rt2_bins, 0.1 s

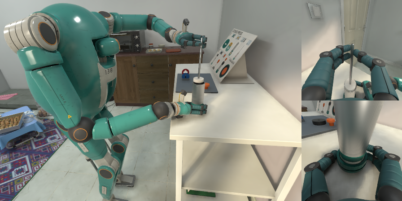R 544 11 796, 68 67 -28, 72 -68 12, 67, tips 0 -43 145, 12 41 146, -12 42 146. L 540 19 1086, 55 -83 -6, -84 -55 0, 3, tips 0 11 145, 12 -9 146, -12 -9 146. Base. Camera 459 -687 1205, -18 86 -47, 98 16 -7

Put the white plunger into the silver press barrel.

0 128 128 128 128 128 128 125 128 128 128 128 128 128 128 128 128 128 128 123 128 128 128 255 128 128 128 128 128 128 128 128 128 128 128 128
